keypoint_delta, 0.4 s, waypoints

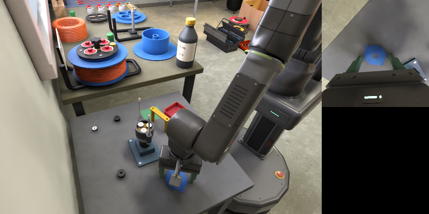R 73 560 287, 0 100 0, -99 0 17, 79. Base. Camera 1265, 3 69 73, 100 -4 0

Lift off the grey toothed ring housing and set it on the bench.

R430377540499500498500500501 B500500500
